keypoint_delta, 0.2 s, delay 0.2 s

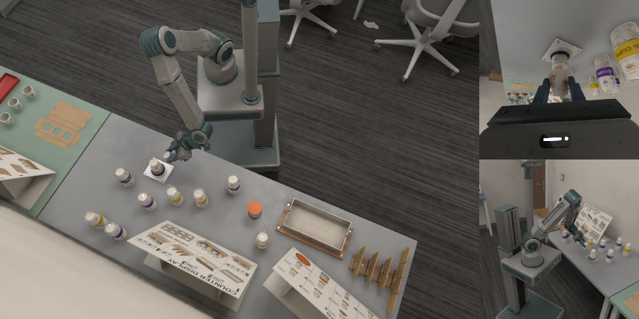R -347 1320 609, -70 70 -11, 17 2 -99, 37. Base. Camera 1443, -4 91 41, 100 4 0

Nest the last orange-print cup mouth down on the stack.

R507513502459441487457440496 B500500500
